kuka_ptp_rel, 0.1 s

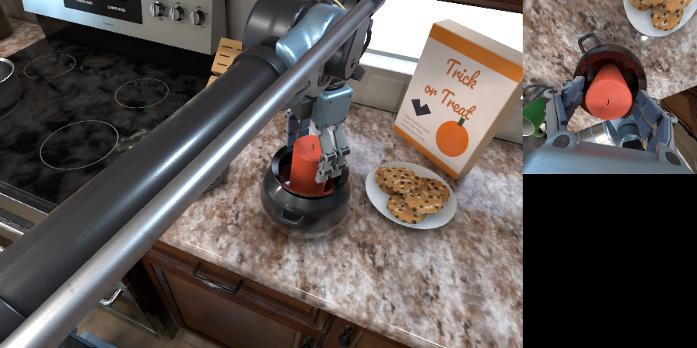R joints -81 6 86 -1 89 30, 360 589 172, 0 1 -100, 77 -64 0, 96. Camera 449 134 603, -26 63 -73, 92 40 1

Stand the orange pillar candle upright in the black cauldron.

PTP_REL {A1 -0.04, A2 0.10, A3 -0.76, A4 0.00, A5 0.01, A6 0.04}
